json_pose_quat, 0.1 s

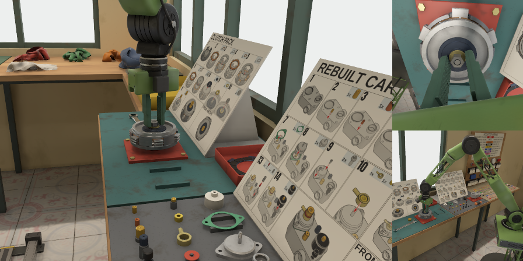R 809 81 872, 0 0 -100, 93 -36 0, 25. Base. Camera 185 -480 1154, 77 54 -33, 58 -81 4
{"arm": {"position": [0.809, 0.081, 0.872], "rotation": [0.002, 0.825, 0.566, 0.000], "gripper": 0.025}, "base": [0.000, 0.000, 0.000]}

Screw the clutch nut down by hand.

{"arm": {"rotation": [0.002, 0.711, 0.703, 0.000]}}
